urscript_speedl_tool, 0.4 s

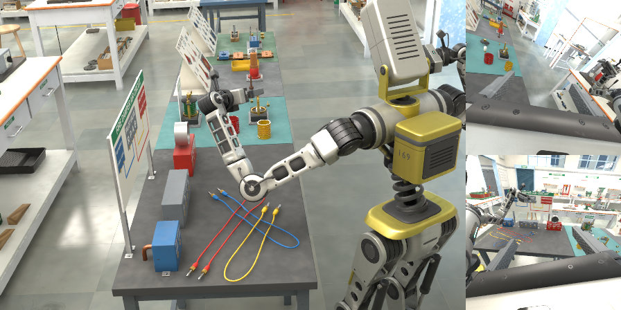R 550 659 1908, -99 11 -3, -6 -29 96, 110. L 0 693 1791, 52 21 83, 84 -27 -46, 110. Base. Camera 1088, -3 46 89, 100 6 0

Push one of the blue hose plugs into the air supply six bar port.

speedl(in_tool([0.000, 0.000, 0.000, 0.00, 0.00, 0.00]), a=5) # right
rq_move(0) # right
speedl(in_tool([0.000, 0.000, 0.000, 0.00, 0.00, 0.00]), a=5) # left
rq_move(0) # left
set_base([0.193, 0.000, -0.003])
